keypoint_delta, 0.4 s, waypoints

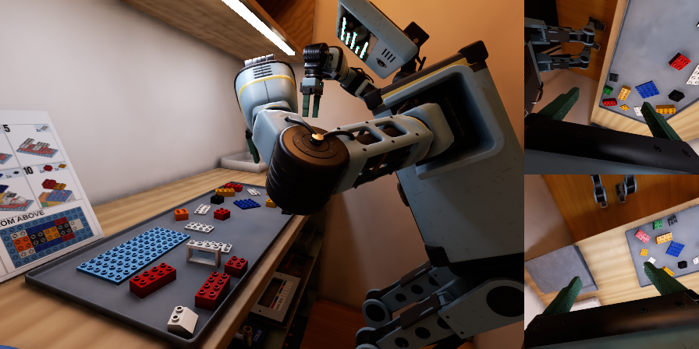R 180 -13 1020, 0 100 0, -46 0 -89, 110. L 49 103 684, 26 91 32, -94 16 31, 110. Camera 1125, 1 22 98, 100 -6 0

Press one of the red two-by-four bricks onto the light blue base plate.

R500500500 L528495567516494518466527427
